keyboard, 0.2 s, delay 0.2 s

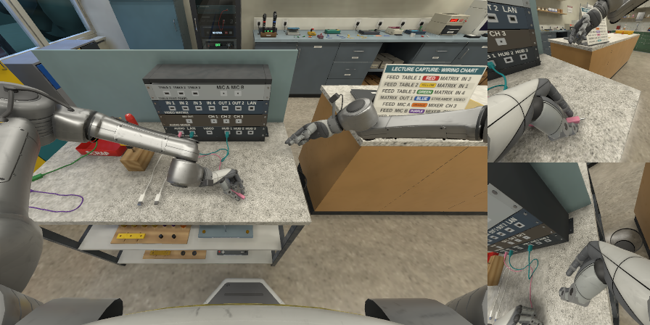R 180 417 483, -85 43 -31, 0 59 81, 14, tips 15 29 134, 16 73 135, 7 47 80, -11 43 71. L -14 538 324, 49 82 -29, -50 -1 -86, 7, tips 15 -32 135, 17 -63 136, 7 -47 80, -11 -43 71. Base. Head 0 48. Camera 1415, 0 74 67, 100 0 0

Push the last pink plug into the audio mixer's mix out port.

R> x1 L> x7 index 0 2 0
